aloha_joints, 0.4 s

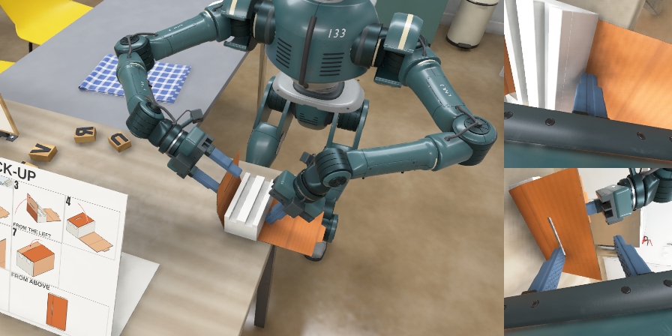R joints 80 39 -78 82 -47 58 -154, 535 -46 916, 0 88 -48, -3 48 87, 69. L joints 84 37 -89 94 -83 59 -122, 513 55 816, 12 -50 -86, -4 86 -50, 0. Torso joints 259. Base. Camera 1084 205 1562, -66 -24 -71, -37 93 4
[1.472, 0.645, -1.560, 1.640, -1.457, 1.026, -2.128, 0.00, 1.398, 0.689, -1.359, 1.433, -0.822, 1.005, -2.694, 0.63, 0.259, 0.000, 0.000, 0.000]

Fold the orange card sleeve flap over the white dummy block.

[1.467, 0.641, -1.565, 1.636, -1.461, 1.023, -2.129, 0.00, 1.390, 0.674, -1.355, 1.424, -0.821, 1.003, -2.704, 0.63, 0.259, 0.000, 0.000, 0.000]
